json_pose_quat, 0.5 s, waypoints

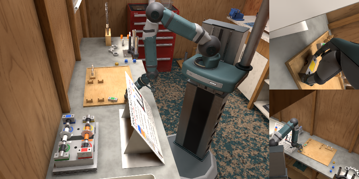R 307 -344 29, -17 -36 -92, 90 -43 0, 37, tips 15 9 125, 15 80 125, 6 43 69. Base. Camera 1075 394 846, -60 -55 -58, -69 73 2
{"arm": {"position": [0.307, -0.344, 0.029], "rotation": [0.108, 0.827, 0.524, -0.172], "gripper": 0.037, "thumb": [0.015, 0.009, 0.125], "index": [0.015, 0.080, 0.125], "middle": [0.006, 0.043, 0.069]}, "base": [0.000, 0.000, 0.000]}

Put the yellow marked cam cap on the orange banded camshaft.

{"arm": {"position": [0.308, -0.364, 0.049], "rotation": [0.105, 0.834, 0.512, -0.174], "gripper": 0.022, "thumb": [0.015, 0.018, 0.124], "index": [0.016, 0.072, 0.124], "middle": [0.006, 0.043, 0.064]}}
